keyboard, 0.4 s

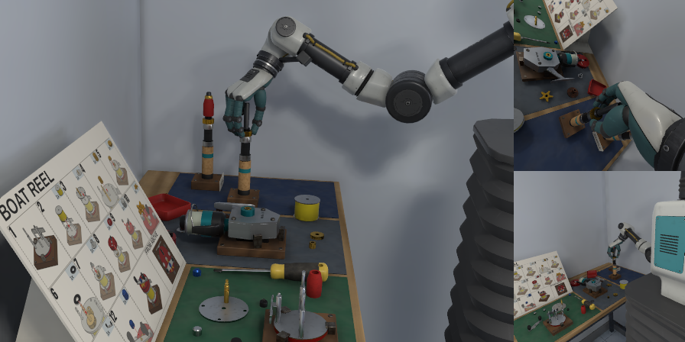R -9 357 1406, 0 100 0, -81 0 -59, 24, tips 15 27 124, 24 65 125, 6 66 125, -10 40 66, -22 39 60. Base. Camera 1334, 1 31 95, 100 -4 0

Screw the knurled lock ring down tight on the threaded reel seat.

> e40 x18 thumb 1 14 -3 index -1 -8 -1 middle -1 -7 -2 ring 0 0 -3 little 1 0 -4
